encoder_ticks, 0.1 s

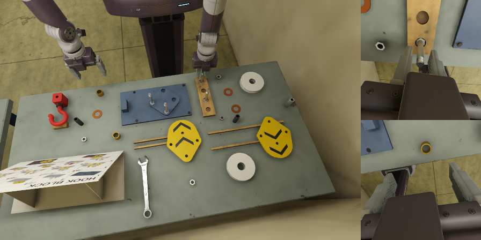R joints 35 29 33 122 0 -4 -35, 267 -333 148, 0 0 -100, 0 -100 0, 94. L joints -13 29 59 99 -1 -7 8, 295 133 75, 1 0 -100, -11 -99 0, 30. Torso joints 889. Base. Camera 818 -53 816, -39 6 -92, 17 99 0
2445,2382,2423,3430,2053,2005,1646,94,1898,2378,2723,3170,2037,1964,2135,30,889,0,0,2048

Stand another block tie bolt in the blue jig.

2445,2382,2423,3430,2053,2006,1646,94,1898,2378,2723,3169,2038,1965,2135,30,889,0,0,2048
